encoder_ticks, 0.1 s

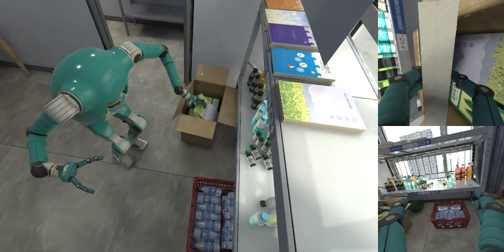R joints -12 15 56 138 120 -51 32, 331 -387 768, 91 41 -7, 40 -91 -8, 126, tips 0 -75 146, 12 74 147, -12 74 147. L joints 23 68 -30 104 -21 -41 98, 502 440 448, 78 17 -60, -59 -11 -80, 35, tips 0 27 146, 12 -25 147, -12 -25 147. Torso joints 229. Base. Camera 825 -468 1592, -24 51 -83, 89 46 2
1911,2219,2683,3617,3415,1464,2407,126,0,-75,146,12,74,147,-12,74,147,2309,2823,1706,3234,1804,1586,3168,35,0,27,146,12,-25,147,-12,-25,147,229,0,0,2048

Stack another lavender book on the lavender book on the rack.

1911,2219,2683,3617,3416,1464,2406,126,0,-75,146,12,74,147,-12,74,147,2327,2808,1701,3205,1802,1600,3163,18,0,25,145,12,-19,147,-12,-19,147,229,0,0,2048
